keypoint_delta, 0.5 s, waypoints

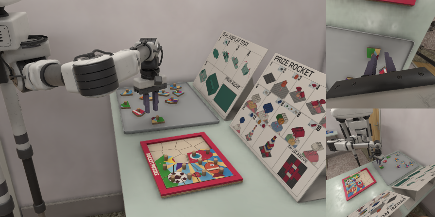R -54 456 1031, 0 100 0, -83 0 -56, 24. Base. Camera 526, -1 41 91, 100 2 0

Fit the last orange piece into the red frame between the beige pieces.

R444516597501501500499501502 B500500500
